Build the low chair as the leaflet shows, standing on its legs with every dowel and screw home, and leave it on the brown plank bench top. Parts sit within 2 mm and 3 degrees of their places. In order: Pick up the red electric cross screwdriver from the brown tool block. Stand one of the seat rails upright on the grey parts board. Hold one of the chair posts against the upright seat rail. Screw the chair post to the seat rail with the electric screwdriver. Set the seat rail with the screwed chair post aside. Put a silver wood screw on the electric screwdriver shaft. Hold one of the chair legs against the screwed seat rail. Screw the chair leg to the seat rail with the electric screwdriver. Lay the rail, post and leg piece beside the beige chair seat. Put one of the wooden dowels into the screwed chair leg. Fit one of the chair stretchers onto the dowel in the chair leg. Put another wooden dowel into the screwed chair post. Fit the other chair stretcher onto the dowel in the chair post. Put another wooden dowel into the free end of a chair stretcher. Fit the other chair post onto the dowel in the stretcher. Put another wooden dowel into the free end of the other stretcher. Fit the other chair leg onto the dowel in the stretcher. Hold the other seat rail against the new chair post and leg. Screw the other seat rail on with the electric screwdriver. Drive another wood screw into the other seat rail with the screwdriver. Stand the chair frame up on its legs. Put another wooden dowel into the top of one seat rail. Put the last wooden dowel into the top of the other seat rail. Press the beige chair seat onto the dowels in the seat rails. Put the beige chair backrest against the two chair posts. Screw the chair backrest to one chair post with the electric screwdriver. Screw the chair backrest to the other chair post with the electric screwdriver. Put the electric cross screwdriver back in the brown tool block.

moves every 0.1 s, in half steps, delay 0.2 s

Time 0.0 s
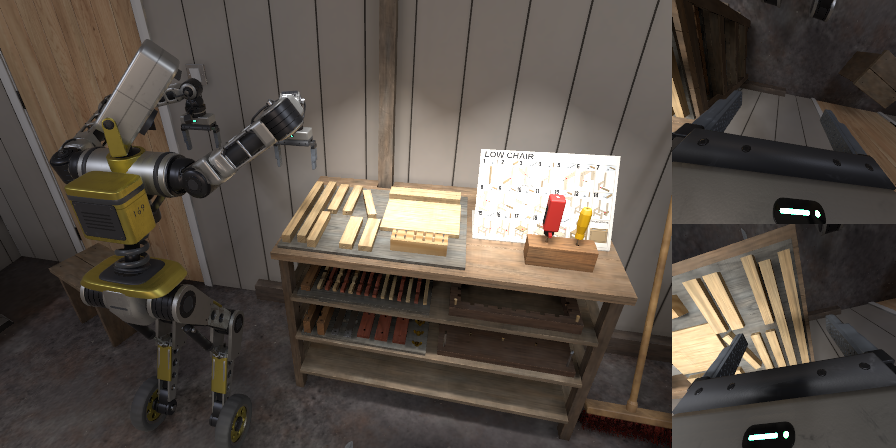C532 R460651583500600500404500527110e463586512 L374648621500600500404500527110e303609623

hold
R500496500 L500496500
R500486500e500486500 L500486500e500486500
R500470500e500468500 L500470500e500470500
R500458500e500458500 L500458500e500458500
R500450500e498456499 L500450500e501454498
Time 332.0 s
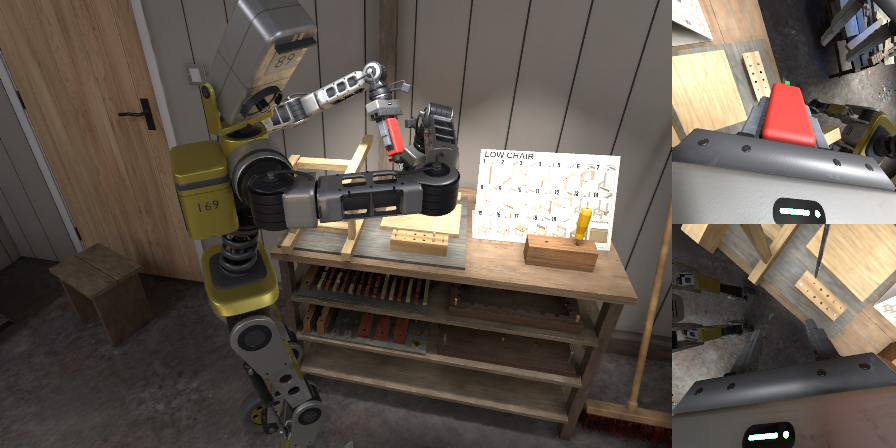C532 R544637516478594527579501562059e542595430 L539630556516591461428483433042e469608594

L501592496545528514500
L496572502528516507500
L496546502513508503500
L497520500
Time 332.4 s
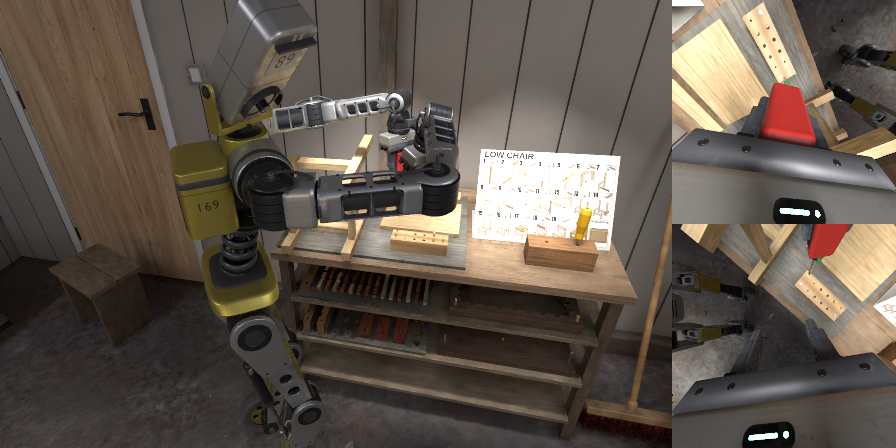C532 R544637515478594527579501562059e542595430 L541651553500600499415499448042e478610586

L500504500
hold
hold
hold
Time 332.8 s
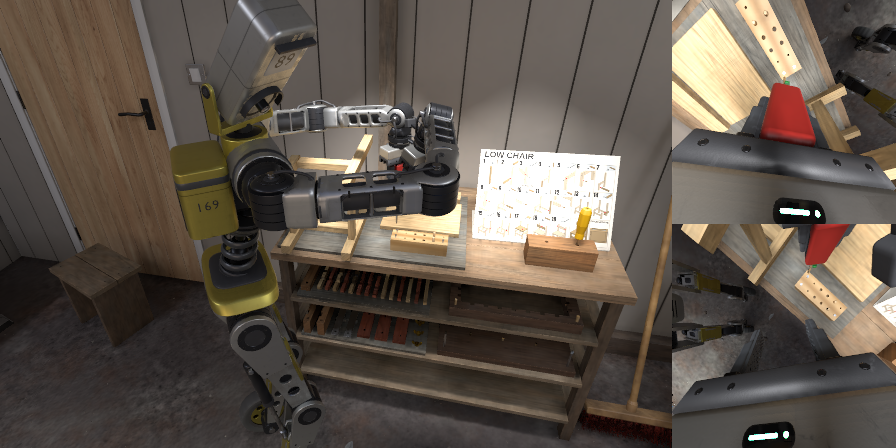C532 R544637516478594527579501562059e542595430 L541656553499600502414500449042e478611586

L501506498
L503514497502500501500
L503520497
L504520498
L501516498
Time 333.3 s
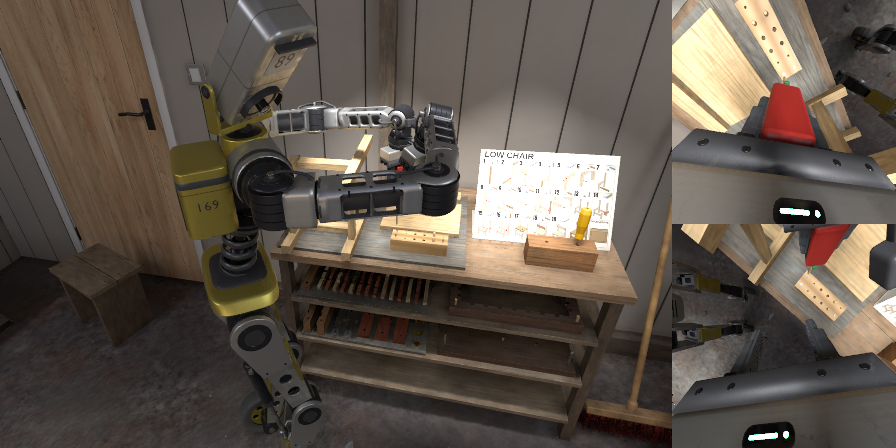C532 R544637516478594527579501562059e542595430 L541658553499600502414500449042e479612585

L500512500
L500510500
L499508502
L499512502
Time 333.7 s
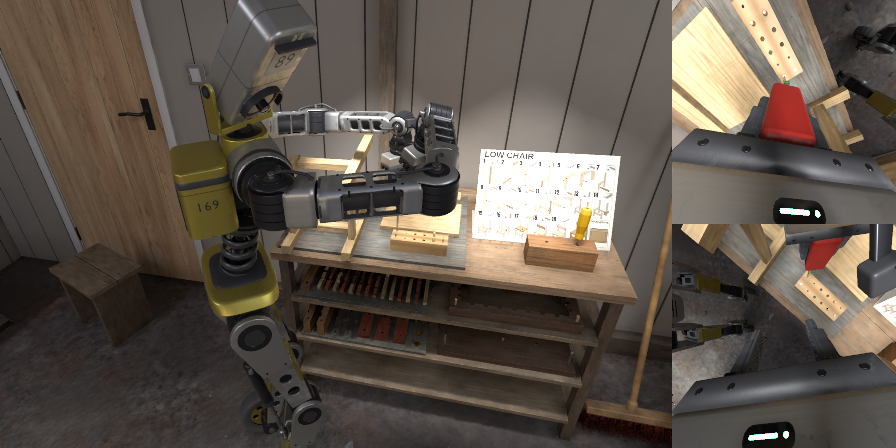C532 R544637516478594527579501562059e542595430 L541662552499600502414500449042e479614585

L499516502499500502500
hold
hold
hold
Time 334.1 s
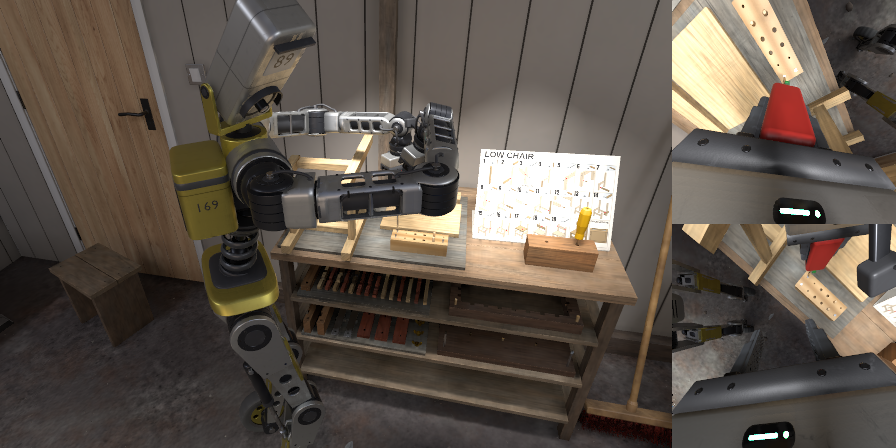C532 R543637515478594527579500562059e542595430 L541662553499600502414500449042e479614585

hold
L498512499
hold
hold
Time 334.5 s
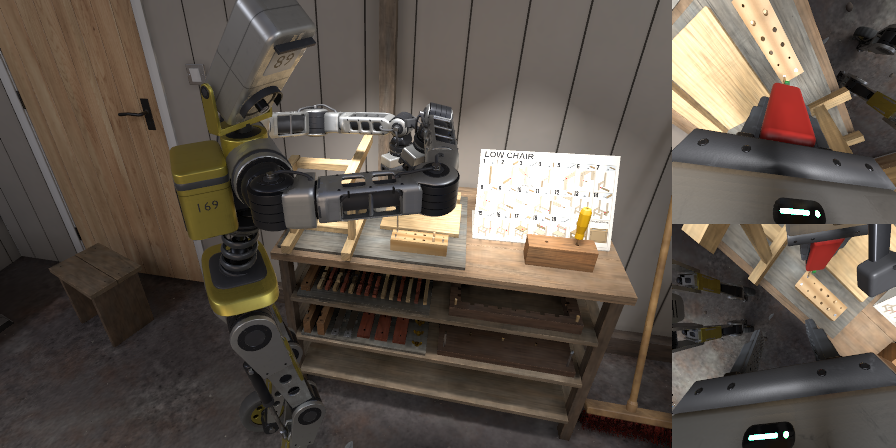C532 R544637515478594527579500562059e542595430 L541662553499600502414500449042e479614585

hold
L497506500
L497498500
L499490502
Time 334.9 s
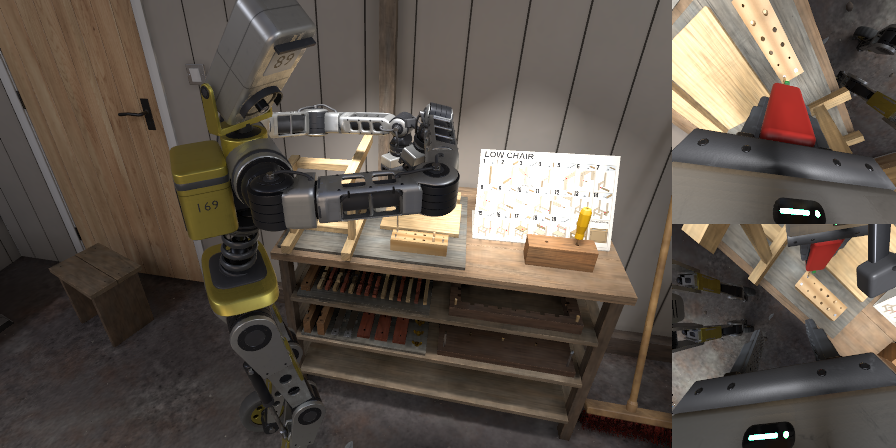C532 R544637515478594527579500562059e542595430 L541662552499600502414500449042e479614585

L500482500
L501470498
L501460498
L500450500
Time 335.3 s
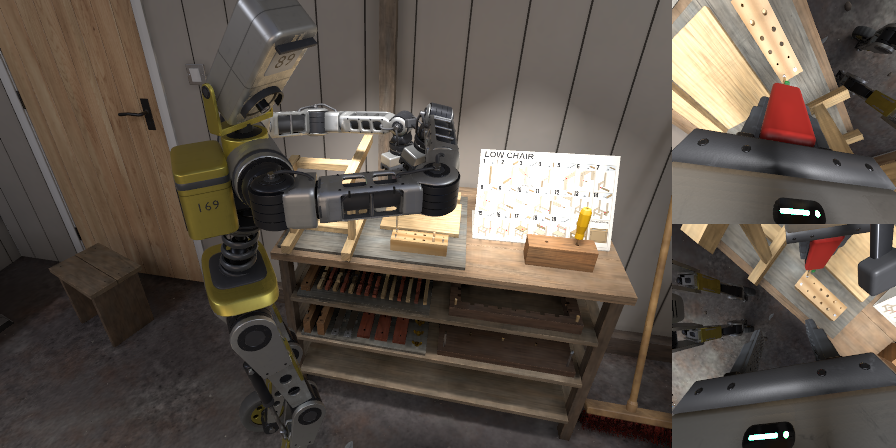C532 R544637516478594527579501562059e542595430 L541659553498600502414499449042e479613585

L500444500
L500448500e502466504
L498460499e502464504
L500478500e500478503
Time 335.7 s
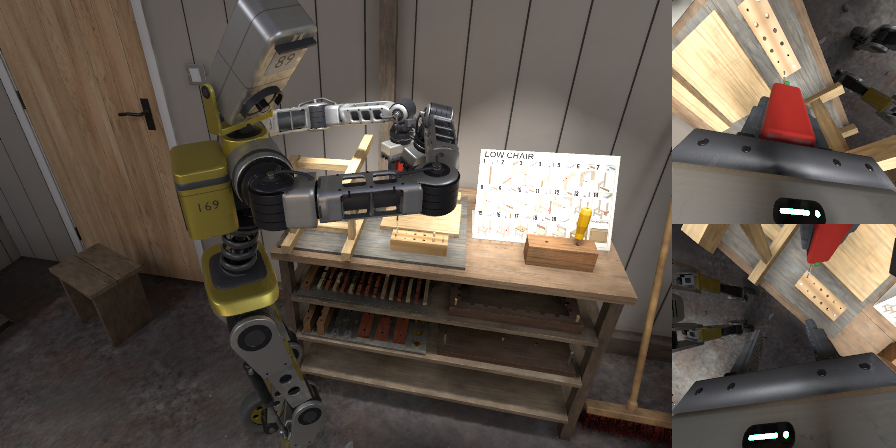C532 R544637516478594527579501562059e542595430 L541648552498600502414499450042e480607585

Le499492502
hold
hold
hold
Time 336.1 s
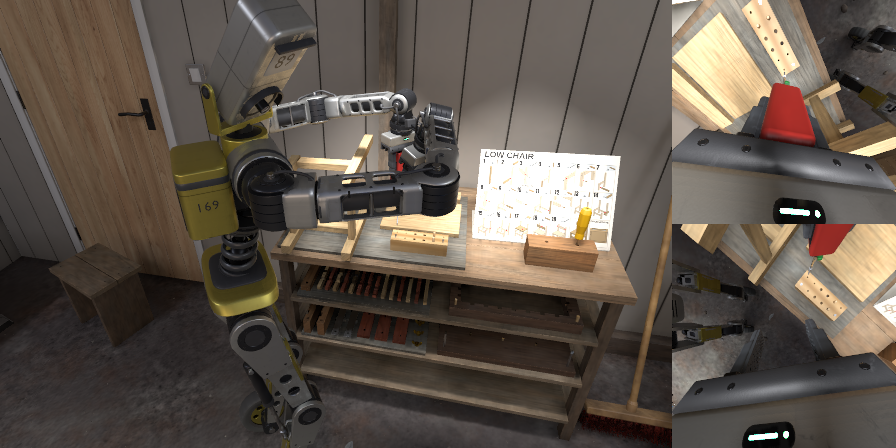C532 R544637516478594527579501562059e542595430 L541645553498600502414499449042e480604586

hold
hold
hold
L499498502
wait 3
L498486506498496499500
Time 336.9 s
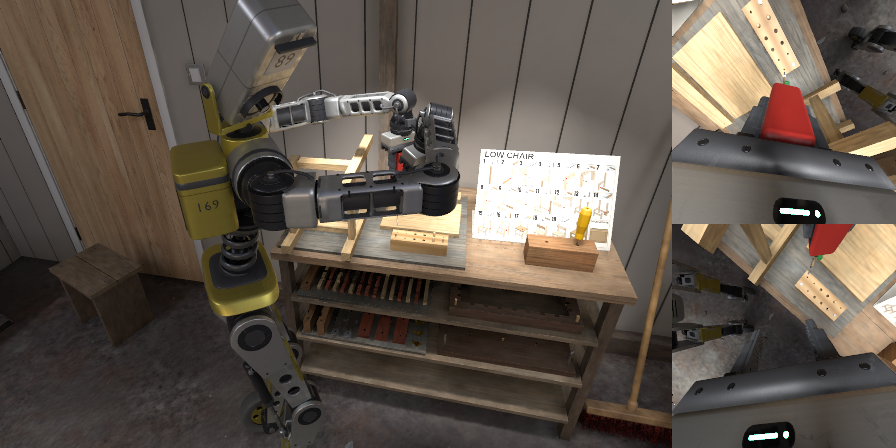C532 R544637516478594527579501562059e542595430 L541646553498600502414499449042e480604586

L497470513494492495500
L507444516489484488500
L522420518483476483500
L535404518478472480500
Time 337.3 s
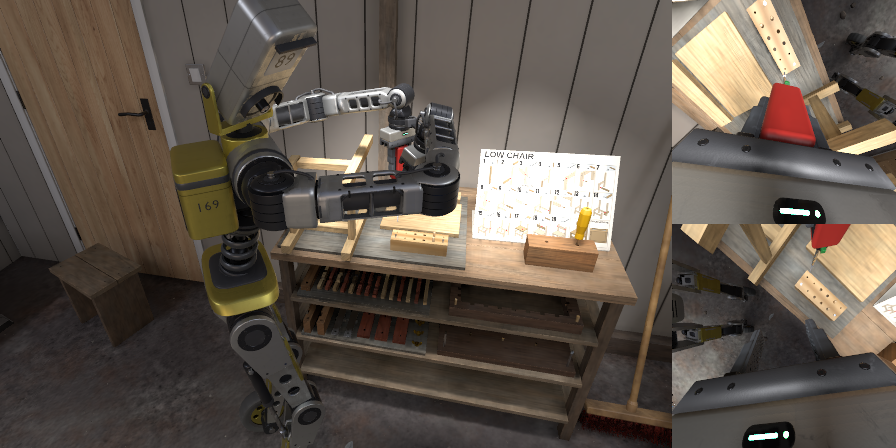C532 R544637516478594527579501562059e542595430 L542639555503600497417501444042e478602588

L539398516475470477500
L541394516473470476500
L542392518470472473500
L542390518468476469500
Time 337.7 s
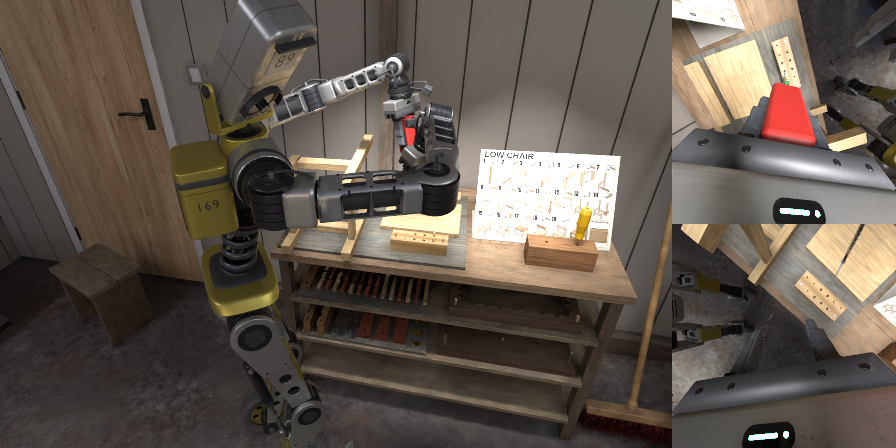C532 R544637516478594527579501562059e542595430 L550617559521596481432501426042e476595590

L538390520469478465500
L528390523467482458500
L517396527464486453500
L497420529465494451500
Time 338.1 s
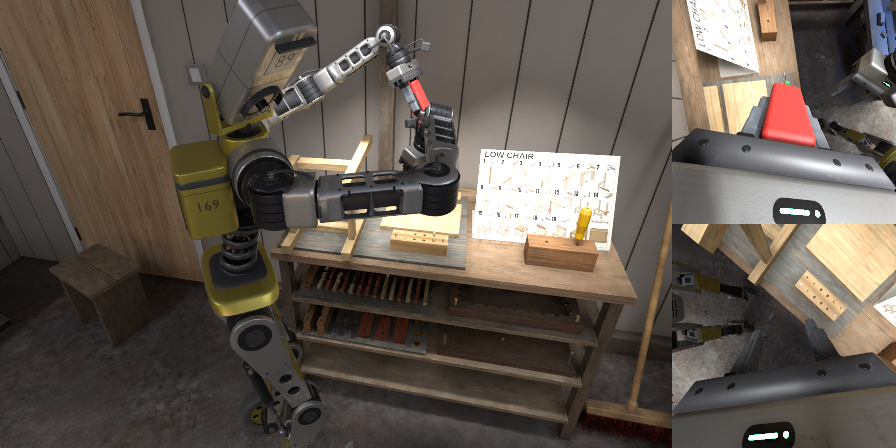C532 R544637515478594527579501562059e542595430 L558593563550579465445497416042e473592592

L477448528469502452500
L452484528474510453500
L430514526476518457500
L420538522479522465500
